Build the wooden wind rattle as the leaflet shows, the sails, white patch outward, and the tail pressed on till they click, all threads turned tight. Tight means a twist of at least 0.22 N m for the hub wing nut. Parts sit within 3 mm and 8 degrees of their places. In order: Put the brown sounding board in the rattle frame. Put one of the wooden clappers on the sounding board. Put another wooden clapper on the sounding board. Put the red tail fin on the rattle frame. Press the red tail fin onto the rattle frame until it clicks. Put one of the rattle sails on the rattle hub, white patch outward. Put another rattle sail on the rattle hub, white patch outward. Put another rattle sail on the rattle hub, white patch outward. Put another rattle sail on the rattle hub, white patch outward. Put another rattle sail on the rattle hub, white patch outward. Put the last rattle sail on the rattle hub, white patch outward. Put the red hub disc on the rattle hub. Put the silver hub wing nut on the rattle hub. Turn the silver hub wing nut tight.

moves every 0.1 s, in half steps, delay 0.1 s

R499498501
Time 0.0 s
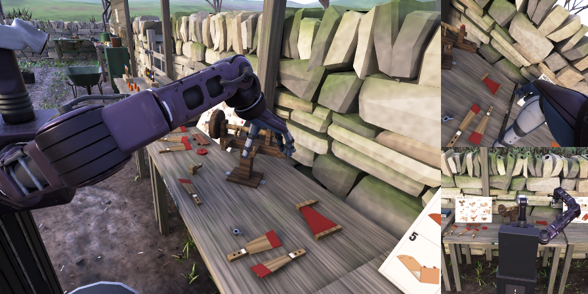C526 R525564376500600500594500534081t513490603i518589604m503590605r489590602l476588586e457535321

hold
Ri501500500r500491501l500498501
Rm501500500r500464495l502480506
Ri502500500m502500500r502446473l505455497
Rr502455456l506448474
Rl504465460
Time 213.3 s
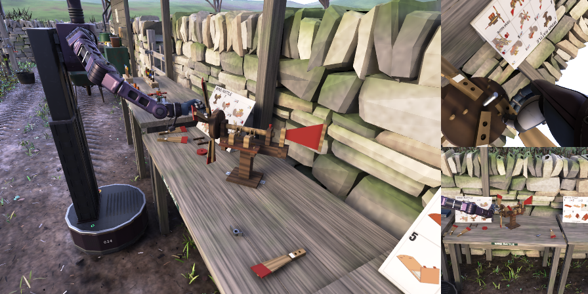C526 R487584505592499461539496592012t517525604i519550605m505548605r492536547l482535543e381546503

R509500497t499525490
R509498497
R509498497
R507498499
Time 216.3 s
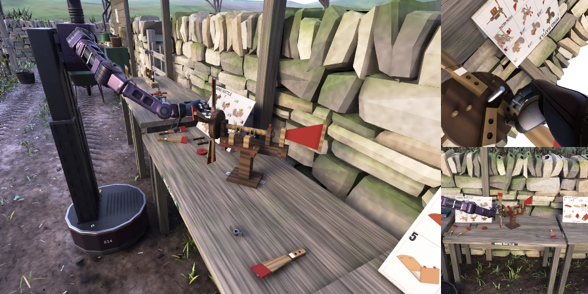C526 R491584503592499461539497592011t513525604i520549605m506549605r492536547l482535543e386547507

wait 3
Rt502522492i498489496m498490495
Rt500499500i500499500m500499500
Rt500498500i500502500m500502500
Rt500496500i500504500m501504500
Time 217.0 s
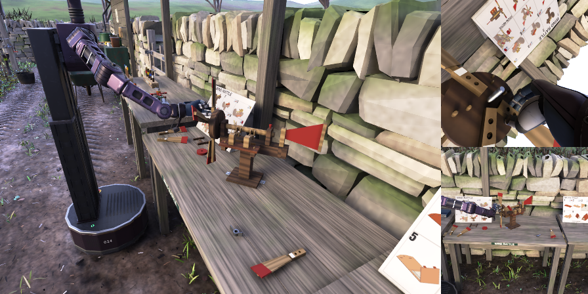C526 R491584503592499461539497592013t512524604i520549605m506550605r492536547l482535543e385547507

R496498501t500492499i500511499m500511499r500500501l500500501
Rt500492500i500511500m500511500r500498505l501498502
Rt500496500m499508500r500499504l500498504
Ri500503500l500499503
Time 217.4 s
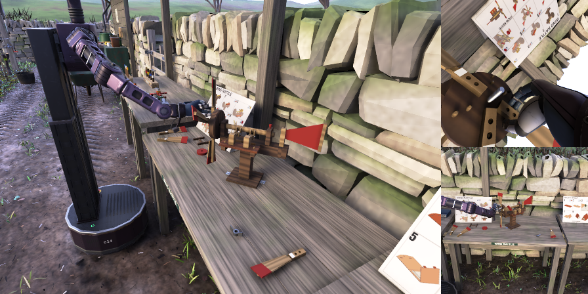C526 R491584503592499461539496592032t512516604i520560605m506561605r492535549l482534544e385547507

Rt500502500m499500500r500500502l500500502
Rl500501503
Rr500500502
Rl500500502
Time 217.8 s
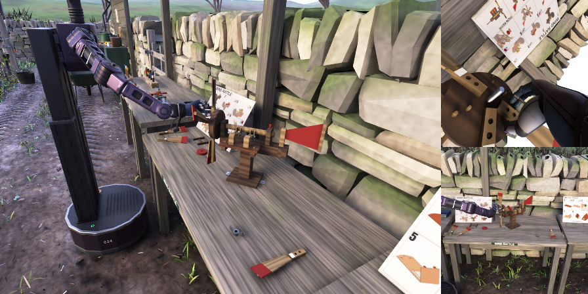C526 R491584503592499461539497592032t512517604i520561605m505562605r492534552l482534548e385547507

R487498507r500500502
R467498515
R443498527r500500502l500500501
R423496535r500499502l501499501
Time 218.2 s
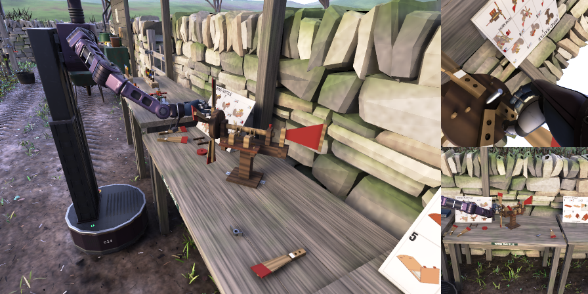C526 R487584504592499461539496592032t512517604i520561605m505562605r492534554l482533549e380545502

R411492547500498506500
R406488558501496513500
R407484571504494521500
R408482578507494530500
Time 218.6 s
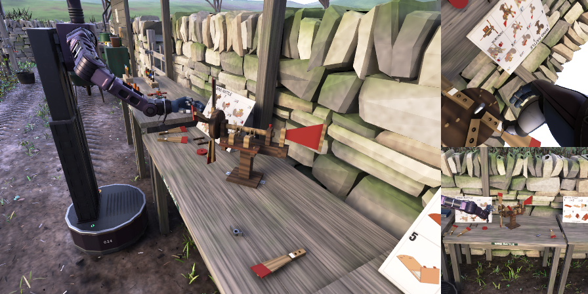C526 R470583513592505462538498593032t512517604i520561605m505562605r492533556l482533550e371534493

R409482582508492534500
R411484583509492538500
R414490583508492540500
R415496582508492540500
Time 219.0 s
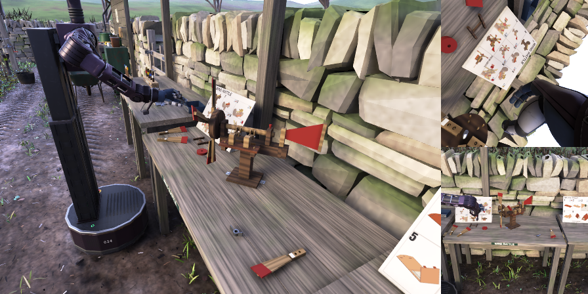C526 R452580529590528467534502594032t512517604i520561605m505562605r492533556l482533550e366521489

R421506579509490541500
R428514575511490540500
R437522572511492540500
R441528568509492541500
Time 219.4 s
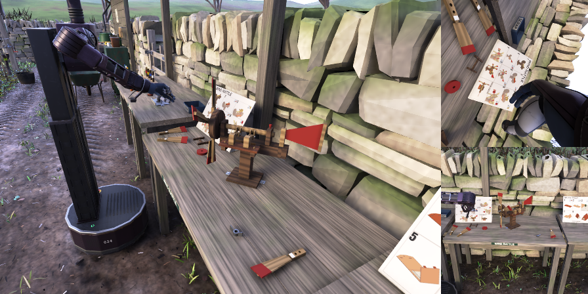C526 R436583543581553474527505596032t512517604i520561605m505562605r492533556l482533550e365517489

R447536566509492541500
R451542564509492541500
R457548561509492541500
R461552560509492541500
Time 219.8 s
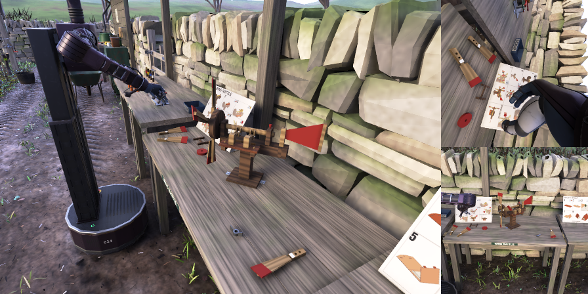C526 R426590554567572481522506597032t512517604i520561605m505562605r492533556l482533550e367522489

R466560557509492541500
R474568553509492541500
R481578549509492541500
R485586545509492541500
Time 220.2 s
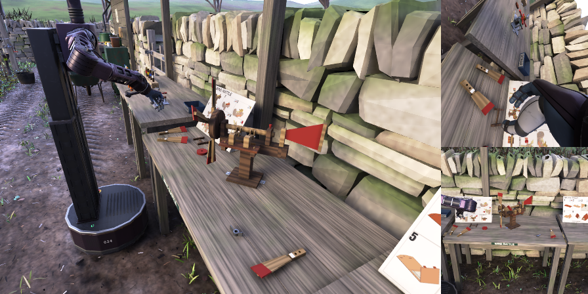C526 R418604567542590489514505599032t512517604i520561605m505562605r492533556l482533550e372539494

R489592544509492541500
R494596539508492540500e537558547
R497590534506492535500e534554550
R500580528507494530500
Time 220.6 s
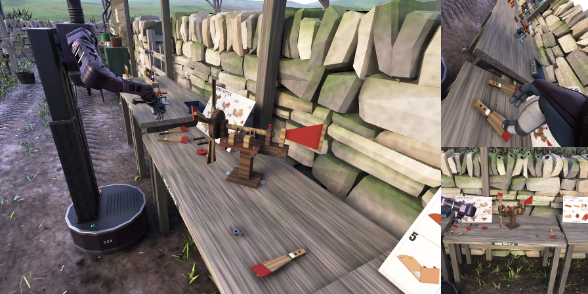C526 R416620574520598496508503600032t512517604i520561605m505562605r492533556l482533550e377548501

R498564521507496524500
R500544514504496516500
R500526508501498510500
R500514506
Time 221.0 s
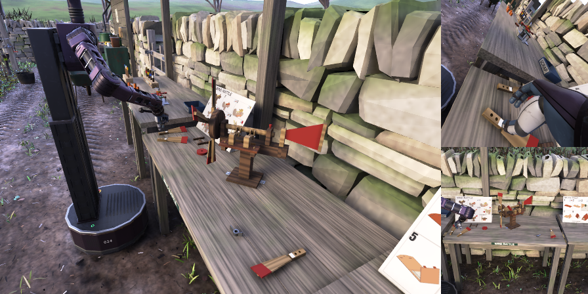C526 R416634578502600500504500600032t512517604i520561605m505562605r492533556l482533550e381558510

R500506503500500503500
R499502501
hold
hold
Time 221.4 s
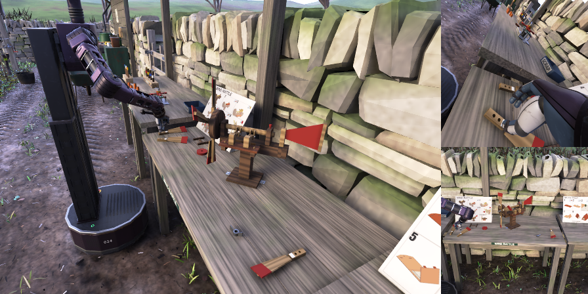C526 R416635579500600500504500600032t512517604i520561605m505562605r492533556l482533550e381559511

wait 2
R499520501
R499542501
R499558501
R499558501
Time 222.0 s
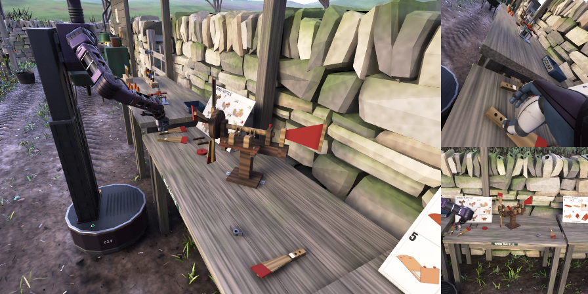C526 R416639579500600500503500600032t512517604i520561605m505562605r492533556l482533550e381561512

R500550503
R499540501
R499522501
hold
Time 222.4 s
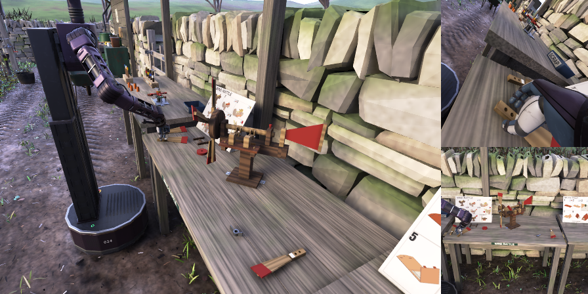C526 R416650579500600500504500600032t512517604i520561605m505562605r492533556l482533550e380568518

hold
hold
Rt500504500i500496500m500495500
hold
Rt500504500i500496500
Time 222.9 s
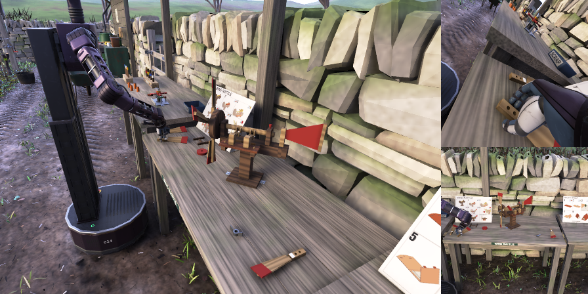C526 R416650579500600500504500600026t512519604i520559605m505558605r492533556l482533550e380568518

Rt500504500i500496500m500495500
Ri500496500
Rt500503500i500496500m500495500
Rt500504500i500496500m500495500
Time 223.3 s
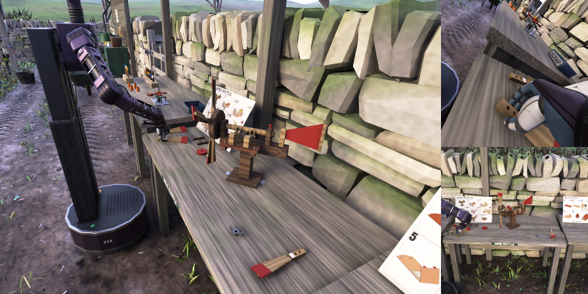C526 R416650579500600500504500600018t513523604i520554605m505553605r492533556l482533550e380568518

Ri500496500m500495500
Rt500499500i500496500m500501500
Ri500495500m500501500
Rt501510498i499497499m500495498r500500499
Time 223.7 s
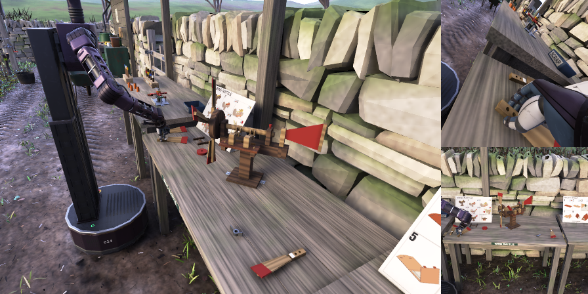C526 R416650579500600500504500600017t512522605i520551606m505552605r492533556l482533550e380568518

Rt502521493i499494497m499490496r500500498l500500498
Rt503528489i498491495m499487494r500500497
Rt503526490i498489496l501500498
R499488501t502524491i498488496m500487494r500500497l501500498
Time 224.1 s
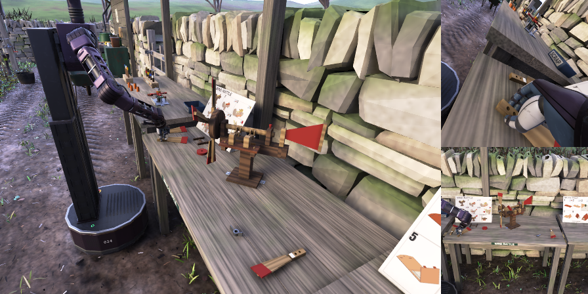C526 R416650579500600500504500600012t513526604i520551605m505551605r492533553l482533548e380568518

R499468501
R504442499r500500498l500500498
R509420494497498497500r500500498l500500498
R527416482490496490500
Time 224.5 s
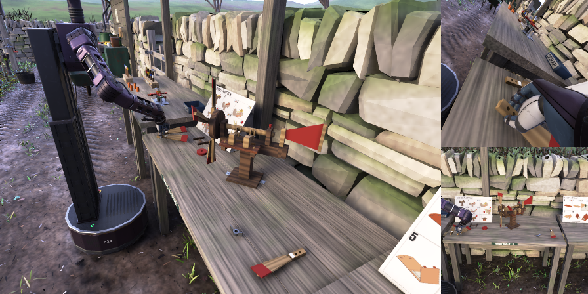C526 R417641578501600499503501600012t513526604i520551605m507551605r492533551l483533546e381562513

R550430466482492481500r500500498l500500498
R569448450476488476500e520456486
R575458445475486474500e519462490
R576460443475486471500t503524490r499501499l500501499
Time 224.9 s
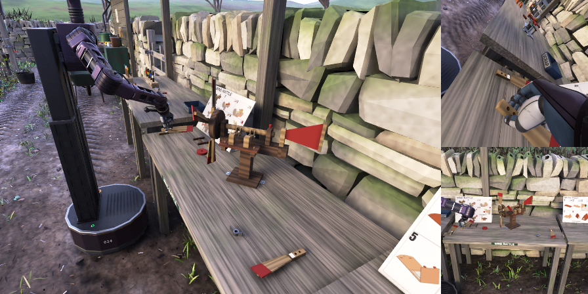C526 R429629569516598486497514599012t513526604i520550605m507551605r492533549l482533544e384553510

R573462443474488470500
R567462446472488471500
R565460446472488471500
R560462450472488471500r500501499l500501499
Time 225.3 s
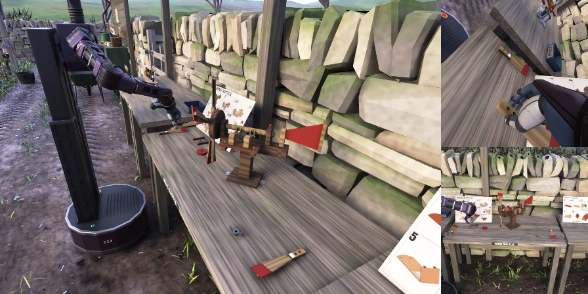C526 R442622559534590474494530595012t513526604i520551605m507551605r491534548l482534543e386550509

R557464450472488471500
R553462451472486471500
R550462449472486471500
R548462451472486471500
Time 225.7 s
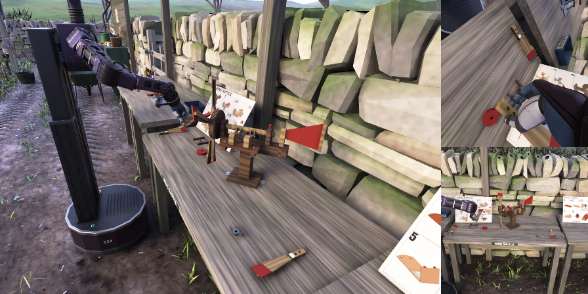C526 R456614547555574461493550586012t513526604i520551605m507551605r492535547l482535543e387545507

R545464451474488470500
R542464454474488470500
R539464454472488471500
R536464457474488473500m498486493r500501499
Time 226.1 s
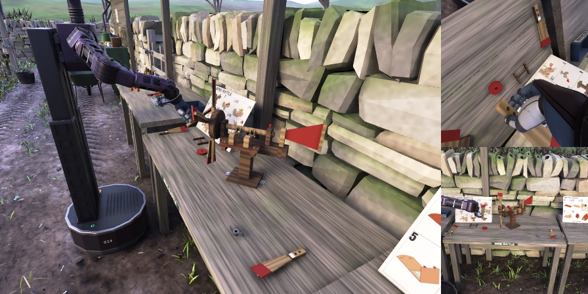C526 R465606538571554455498565576012t513526604i520551605m507551605r492535547l482535543e386543505

R533462454472488471500
R529464455472486471500
R526464458472486471500
R523464458475488471500
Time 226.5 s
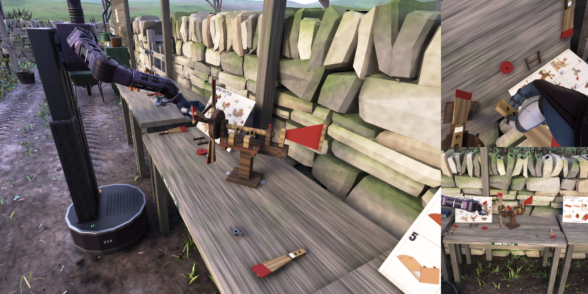C526 R472599529584531455505578563012t513526604i520551605m507551605r492536547l482535543e384541503

R521464458475488471500
R522466459474488473500
R529468458475488474500
R539474460481490480500
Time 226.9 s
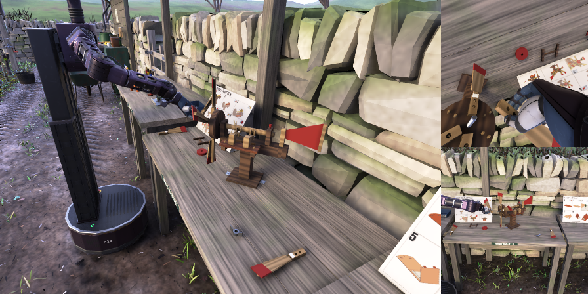C526 R477592521590510458515585551012t513526604i520551605m507551605r492536547l482535542e382540501

R552486464489494488500
R551494475
R540498484
R523498492
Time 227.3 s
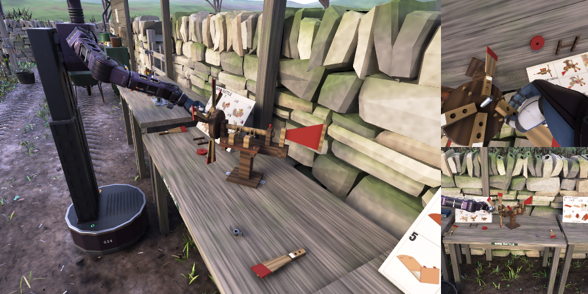C526 R486590515592500461519587546012t513526604i520551605m507551605r492536547l482535542e384542503

R510498496t504524491i498489496m497485493r500501500
R504498499
R501498499
Rm500487493
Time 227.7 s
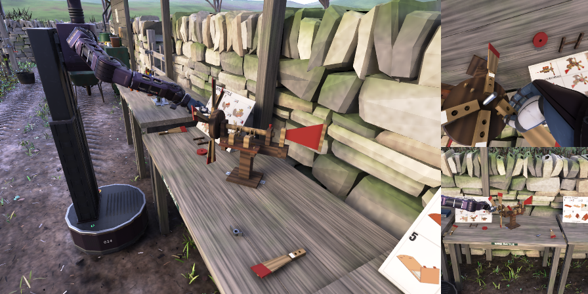C526 R489590514592500461519587546012t514525604i519551605m504549605r492536547l482535543e386542506

Rm500489494
hold
hold
Rt501524490
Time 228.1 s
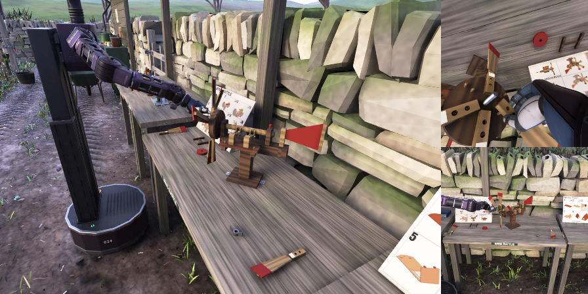C526 R489590514592500461519587546012t515525605i519551605m503549605r492536547l482535543e386542506

hold
R500498503497502500500
R501498501493502501500t500524490
R501498501490502501500
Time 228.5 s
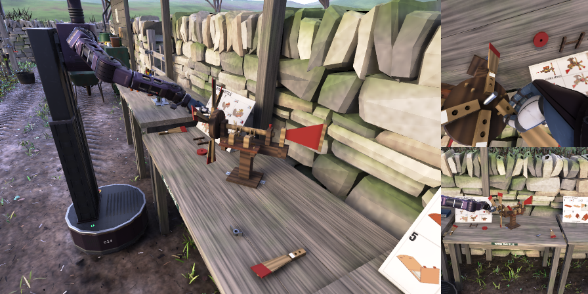C526 R489589514592500460519588544012t514526604i519551605m503549605r492536547l482535543e387542506

R501500501490502501500
R501500501491504503500
R503500500491504503500
R503498500491502503500t500524490m501488494
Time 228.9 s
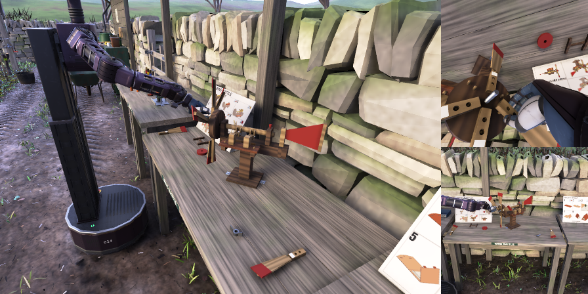C526 R490590513591499458519590538012t513526604i519551605m503550605r492536547l482535543e388543508

R501498501493502501500
hold
hold
R499498501499500501500
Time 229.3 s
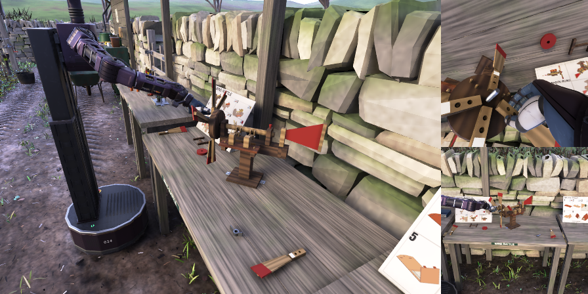C526 R491590513591498458519592535012t511526604i519551605m504551605r492536547l482535543e389543508

hold
hold
hold
hold
R496498501504500499500
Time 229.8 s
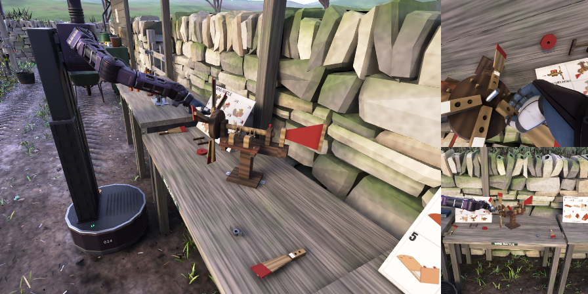C526 R491590513591498458518592535012t511526604i519551605m504551605r492536547l482535543e389543509

R496498501509498497500
R496498499511498497500
R497498500511496497500
R497498500511496497500
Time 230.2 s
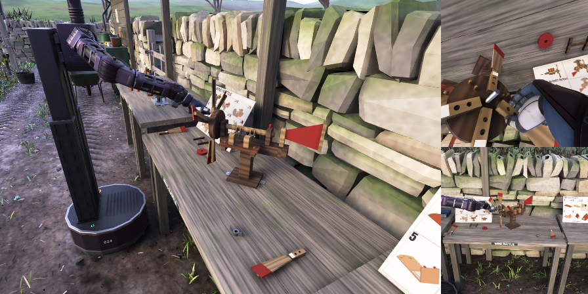C526 R491590513591500458519590540012t511526604i519551605m504551605r492536547l482535543e388543508

R497498500511498497500
R497498500509498497500
R497498500507498499500
R497498500504498499500
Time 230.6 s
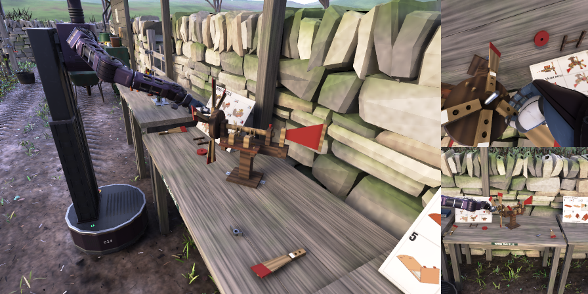C526 R490590513592501460519586547012t511526604i519551605m504551605r492536547l482535543e387542506

hold
hold
Rt503523491i499488495m500486493
hold
hold
